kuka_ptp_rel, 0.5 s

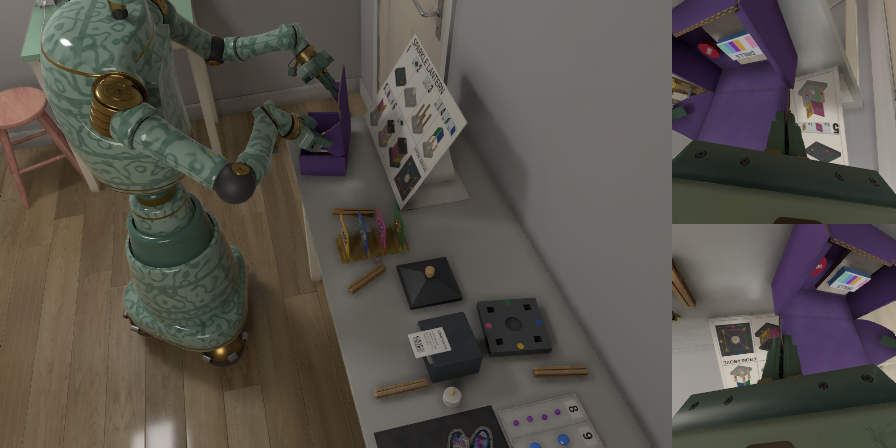R joints 73 35 -91 113 41 -76 93, 536 -67 922, 70 25 -67, -36 93 -3, 2. L joints 33 29 -23 101 71 -76 6, 583 172 925, 58 -49 -65, 66 75 3, 2. Torso joints 333. Base. Camera 484 -1363 1986, 3 68 -73, 99 -9 -4

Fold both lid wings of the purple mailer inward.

R: PTP_REL {A1 -8.30, A2 -12.23, A3 4.03, A4 -3.46, A5 -1.59, A6 -30.84, A7 26.52}
R: GRIP(0.0)
L: PTP_REL {A1 -10.03, A2 -9.61, A3 2.14, A4 10.61, A5 -30.30, A6 -0.69, A7 22.77}
L: GRIP(0.0)
SET_torso({t1 -1.3})
